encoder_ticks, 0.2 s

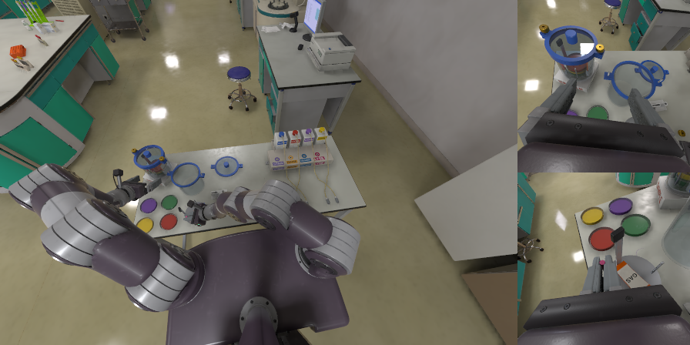R joints -51 71 58 28 139 36 19, 347 294 89, 17 80 -58, 98 -21 -1, 9. L joints 47 47 34 81 104 47 20, 500 433 240, 77 -21 -60, -27 -96 -1, 94. Torso joints 954. Base. Camera 11 -7 965, 52 -9 -85, -16 -99 0
1472,2852,2706,2369,3632,2452,2261,9,2585,2584,2440,2972,3234,2581,2276,94,954,0,0,2048

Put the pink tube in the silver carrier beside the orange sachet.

1472,2873,2695,2358,3632,2451,2261,9,2585,2585,2440,2971,3234,2581,2276,94,954,0,0,2048
